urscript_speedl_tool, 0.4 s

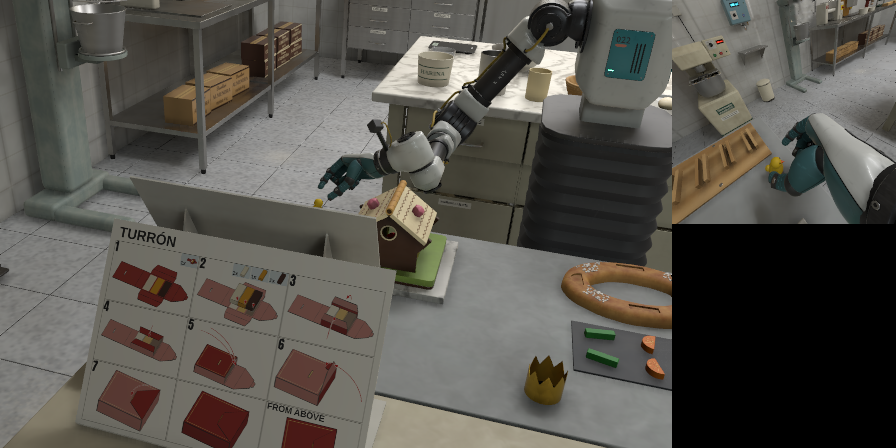R 12 650 1426, -69 67 -28, -37 1 93, 29, tips 15 16 124, 15 78 126, 7 44 74, -10 41 66, -22 39 59. Base. Camera 730, 2 46 89, 100 -5 0

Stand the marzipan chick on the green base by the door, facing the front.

speedl(in_tool([-0.032, -0.003, 0.074, 0.00, 0.00, 0.00]), a=5)
rq_move(178)
set_thumb([0.000, 0.000, 0.000])
set_index([0.000, 0.000, 0.000])
set_middle([0.000, 0.000, 0.000])
set_ring([0.000, 0.000, 0.000])
set_little([0.000, 0.000, 0.000])
set_base([0.000, 0.000, 0.000])
